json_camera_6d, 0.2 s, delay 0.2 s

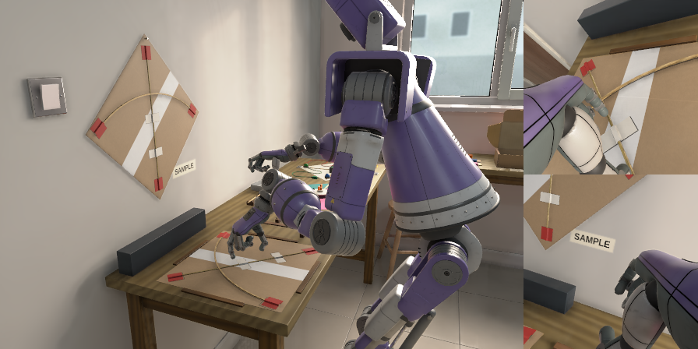R -12 10 1448, -49 87 -3, -85 -47 24, 29, tips 15 16 107, 16 78 107, 6 44 74, -10 40 66. L -39 225 1159, 10 95 30, 95 -19 27, 48, tips 15 -7 120, 14 -94 123, 7 -44 74, -10 -41 66. Base. Camera 561, -2 -96 -27
{"right": {"position": [-0.012, 0.010, 1.448], "rotation": [-0.196, -0.141, -0.970, -0.851, -0.467, 0.240], "gripper": 0.029, "thumb": [0.015, 0.016, 0.107], "index": [0.016, 0.078, 0.107], "middle": [0.006, 0.044, 0.074], "ring": [-0.010, 0.040, 0.066]}, "left": {"position": [-0.039, 0.225, 1.159], "rotation": [-0.308, -0.253, 0.917, 0.946, -0.187, 0.266], "gripper": 0.048, "thumb": [0.015, -0.007, 0.120], "index": [0.014, -0.094, 0.123], "middle": [0.007, -0.044, 0.074], "ring": [-0.010, -0.041, 0.066]}, "base": [0.000, 0.000, 0.000]}

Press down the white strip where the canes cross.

{"right": {"position": [-0.012, 0.010, 1.448], "rotation": [-0.196, -0.141, -0.970, -0.852, -0.466, 0.240], "gripper": 0.029, "thumb": [0.015, 0.016, 0.107], "index": [0.016, 0.078, 0.107], "middle": [0.006, 0.044, 0.075], "ring": [-0.009, 0.040, 0.066]}, "left": {"position": [-0.057, 0.186, 1.054], "rotation": [-0.127, -0.264, 0.956, 0.990, -0.089, 0.107], "gripper": 0.047, "thumb": [0.015, -0.004, 0.124], "index": [0.015, -0.090, 0.124], "middle": [0.007, -0.044, 0.074], "ring": [-0.010, -0.041, 0.066]}, "base": [0.000, 0.000, 0.000]}
